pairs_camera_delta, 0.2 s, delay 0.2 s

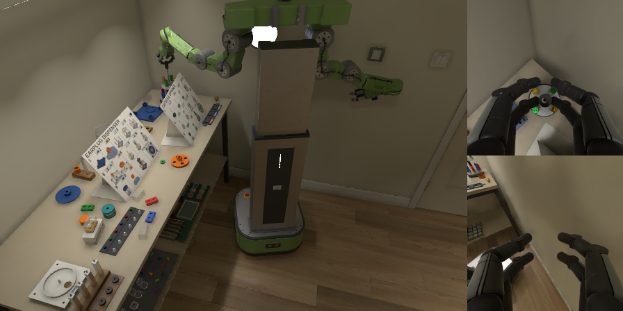R 749 -374 1974, -56 1 83, 74 -44 51, 40, tips 18 -28 147, 18 28 146, -18 28 146, -18 -28 147. L -443 -620 2076, -25 29 93, 90 -29 33, 15, tips 18 16 147, 18 -15 146, -18 -16 146, -18 17 147. Base. Camera 1150, -1 -77 -64

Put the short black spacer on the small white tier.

R: position x=+0 y=+0 z=+0 rotation rx=+0.1 ry=+0.0 rz=+0.0 grip=+1 thumb thumb_x=+0 thumb_y=+1 thumb_z=+0 index index_x=+0 index_y=+0 index_z=+0 middle middle_x=+0 middle_y=+0 middle_z=+0 ring ring_x=+0 ring_y=+0 ring_z=-1 | L: position x=+1 y=+25 z=+21 rotation rx=+0.1 ry=-0.1 rz=+0.1 grip=+1 thumb thumb_x=+0 thumb_y=-1 thumb_z=+0 index index_x=+0 index_y=+0 index_z=+0 middle middle_x=+0 middle_y=+15 middle_z=-6 ring ring_x=+0 ring_y=-16 ring_z=-7
